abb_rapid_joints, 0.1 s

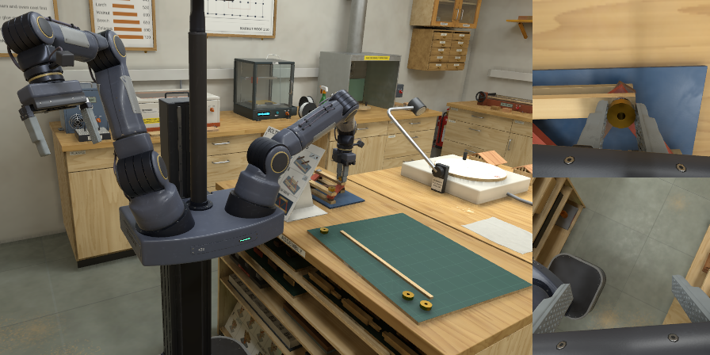R joints 25 -25 -7 95 2 89 -66, 254 -389 440, 35 20 -91, 50 -86 0, 110. L joints 95 45 -38 62 40 65 -49, -154 717 76, 0 0 -100, 99 -11 0, 29. Torso joints 589. Base. Camera 1159 -488 675, -80 50 -33, 51 86 4
T_ROB_R: MoveAbsJ [25.3,-25.1,-7.2,94.8,1.9,88.8,-66.0], vmax, fine, tool0;
T_ROB_R: g_MoveTo 110.0;
T_ROB_L: MoveAbsJ [95.4,45.3,-37.7,62.1,40.0,65.0,-49.4], vmax, fine, tool0;
T_ROB_L: g_MoveTo 29.0;
Set_torso [588.5];
Set_base [0.0,0.0,0.0];

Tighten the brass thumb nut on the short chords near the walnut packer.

T_ROB_L: MoveAbsJ [97.9,44.1,-32.2,62.0,35.5,63.6,-75.2], vmax, fine, tool0;
T_ROB_L: g_MoveTo 21.1;
Set_base [0.1,0.0,0.0];
